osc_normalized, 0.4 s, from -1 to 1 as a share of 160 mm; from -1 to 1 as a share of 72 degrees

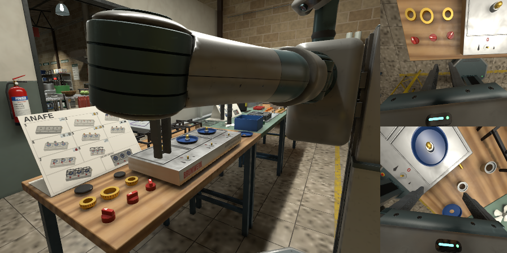R 526 -302 126, 0 0 -100, 67 -74 0, 128. L 398 399 171, 0 0 -100, 11 -99 0, 33. Base. Camera 8 813 375, 56 -80 -23, -82 -57 -3

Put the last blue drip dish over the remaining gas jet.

[-0.264, -0.633, -0.264, 0.003, -0.004, 0.001, -1.00, 0.000, -0.003, 0.001, 0.000, 0.000, 0.000, 0.48, 0.000, 0.000, 0.000]
